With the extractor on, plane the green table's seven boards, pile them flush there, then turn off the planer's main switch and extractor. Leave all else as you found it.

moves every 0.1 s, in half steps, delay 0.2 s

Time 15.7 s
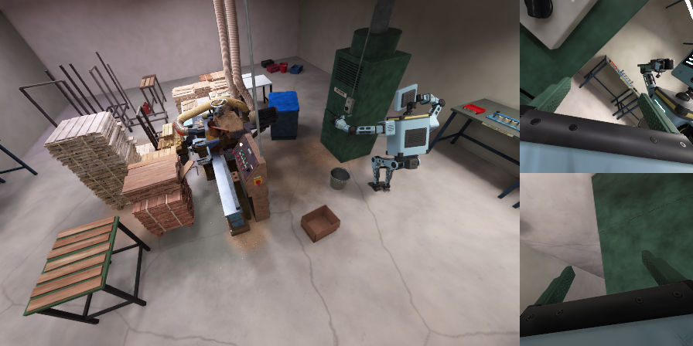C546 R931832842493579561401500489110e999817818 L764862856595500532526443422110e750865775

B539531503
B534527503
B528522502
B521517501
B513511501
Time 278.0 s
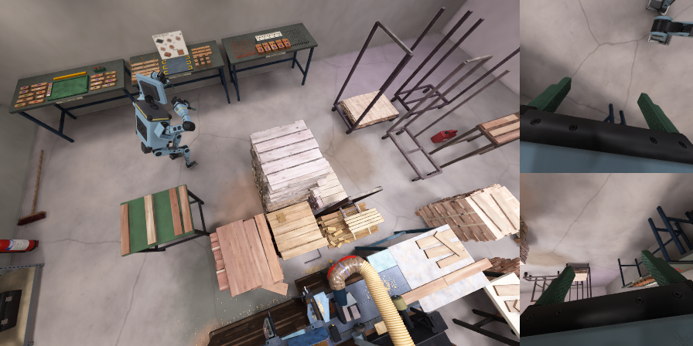C567 R307886624545578542431501572110e323864539 L209912713500600500427500431110e142887722

B567483500
B568483500
B569482500
B571481501
B572481501
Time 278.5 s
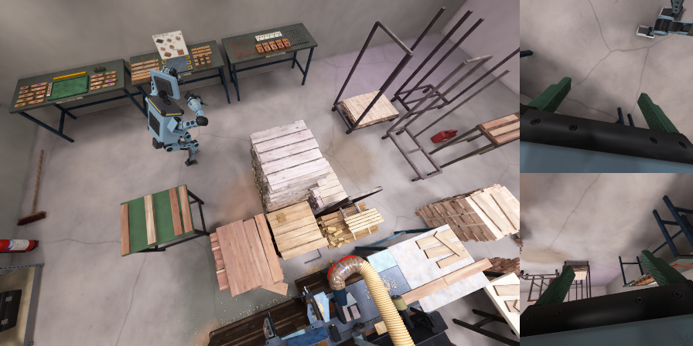C567 R340886642545579542431501572110e356864557 L242912731500600500427500431110e175887739

B572481500
B573481500
B574481500
B574481501
B575481501
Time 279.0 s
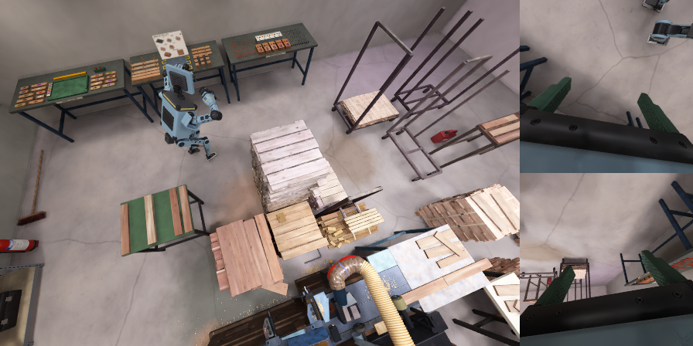C567 R376886661545578542431501572110e392864576 L277912750500600500427500431110e210887759

B574481500
B575480500
B574480500
B574481501
B573481500
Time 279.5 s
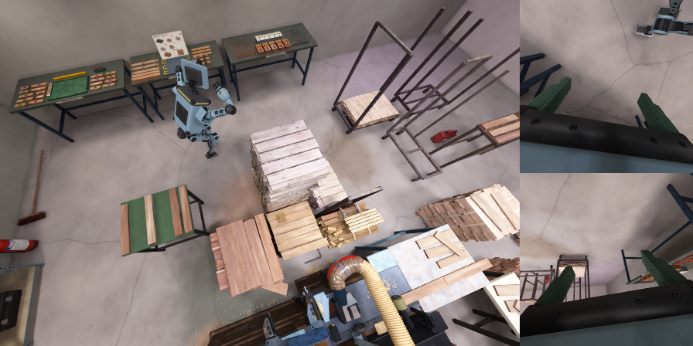C567 R412886681545578542431501572110e429864597 L314912770500600500428500431110e247887778

B572481500
B572481500
B571482501
B570482501
B568482500
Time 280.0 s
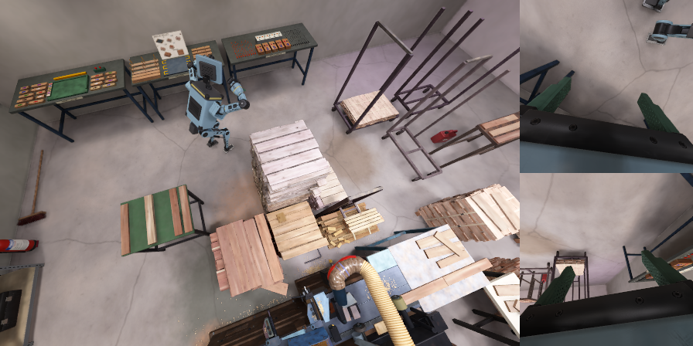C567 R448886701545578543431501572110e465864616 L350912790500600500428500431110e282887798

B567482500
B566483500
B564484500
B562484500
B560484501
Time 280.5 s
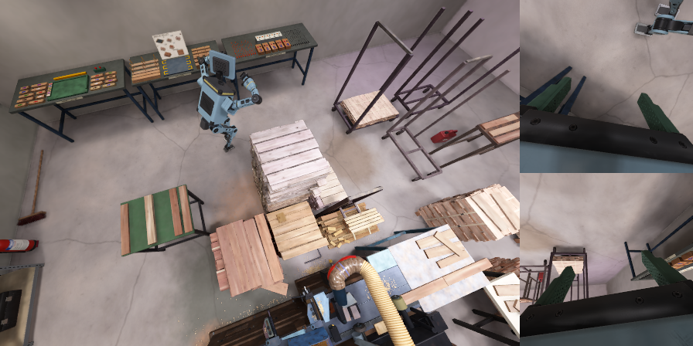C567 R482886719545579543431501572110e498864634 L383912808500600500428500431110e315887816

B558485501
B555486500
B553486500
B551487500
B549487500
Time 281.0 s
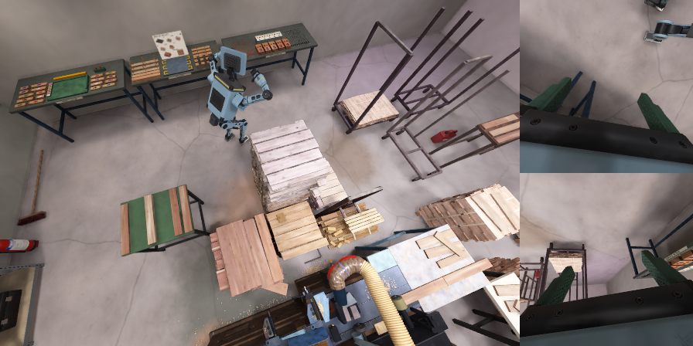C567 R510886735545579543431501572110e526864650 L411912824500600500428500431110e343887831

B545488500
B542489501
B540490500
B537490500
B534491500
